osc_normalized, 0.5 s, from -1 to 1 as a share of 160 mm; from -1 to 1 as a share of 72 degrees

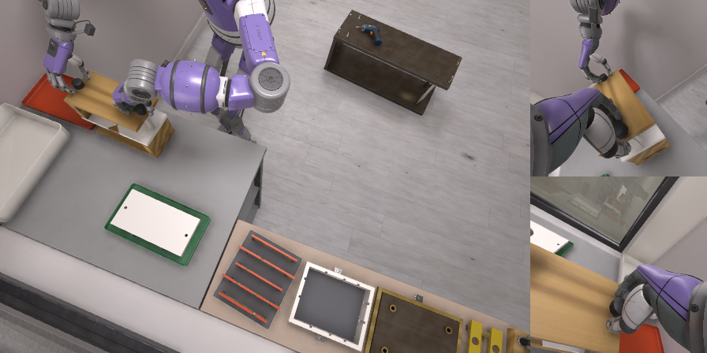R 516 -67 990, 0 0 -100, 99 14 0, 43, tips 15 18 124, 21 76 125, 4 76 125, -13 77 122. L 439 144 989, 0 1 -100, -35 94 1, 43, tips 15 -17 124, 21 -75 125, 4 -76 125, -13 -76 121. Base. Camera 557 739 1721, -28 -22 -94, -68 73 3

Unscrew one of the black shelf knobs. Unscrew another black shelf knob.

[0.012, -0.001, 0.002, -0.003, -0.004, -0.580, 0.38, 0.001, 0.060, 0.000, 0.000, -0.054, 0.000, 0.000, -0.060, 0.000, 0.000, -0.060, 0.000, 0.006, 0.008, 0.001, -0.005, 0.000, -0.584, 0.37, -0.001, -0.059, 0.000, 0.000, 0.049, 0.000, 0.000, 0.060, 0.000, 0.000, 0.058, 0.000, 0.000, 0.000, 0.000]
